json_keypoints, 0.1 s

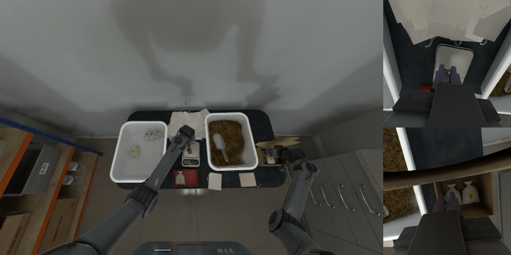R 421 -520 115, 31 1 -95, 1 -100 -1, 16. L 477 26 106, 0 1 -100, -2 -100 -1, 16. Base. Head 0 66. Camera 220 0 962, 41 0 -91, 0 -100 0
{"right": {"points": [383.5, -520.9, 229.3, 420.8, -502.1, 115.4, 421.2, -537.6, 115.2]}, "left": {"points": [477.2, 24.8, 226.0, 476.2, 8.3, 105.8, 477.1, 43.8, 106.2]}, "base": [0.0, 0.0, 0.000], "head": [-0.001, 1.151]}

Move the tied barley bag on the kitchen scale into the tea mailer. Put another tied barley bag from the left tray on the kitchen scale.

{"right": {"points": [387.9, -568.6, 225.8, 425.2, -553.8, 111.8, 425.4, -582.3, 111.8]}, "left": {"points": [480.2, 5.6, 189.8, 479.7, -8.1, 69.7, 480.4, 20.7, 69.9]}, "head": [0.002, 1.151]}
